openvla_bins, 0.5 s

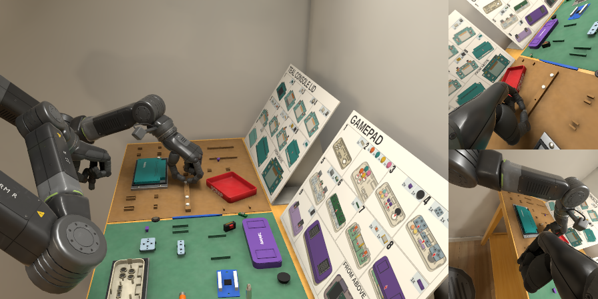R -321 87 976, 0 92 40, 58 -33 74, 0, tips 21 44 80, 17 47 124, 6 43 74, -10 40 66, -22 38 60. L -100 91 1095, 0 91 41, -96 -11 25, 0, tips 18 -35 106, 19 -54 108, 6 -45 63, -10 -43 56, -22 -42 51. Base. Camera 538, -1 -91 -41

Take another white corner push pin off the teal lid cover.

128 128 128 128 128 128 0 128 128 128 128 128 128 128 128 128 128 128 128 128 128 128 128 129 128 128 128 128 0 128 129 129 127 127 129 128 128 129 128 128 129 128 128 128 128 128 128
